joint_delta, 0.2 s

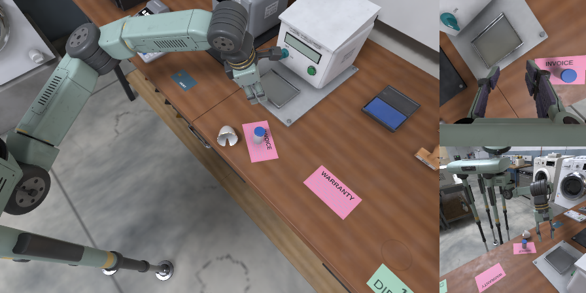R joints 15 102 72 86 96 94 -21, 551 -537 976, 23 -30 -93, -97 -18 -18, 51. Torso joints 580. Camera 69 -492 1524, 47 7 -88, 8 -100 -3

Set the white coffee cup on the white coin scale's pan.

R510514502498476528573503
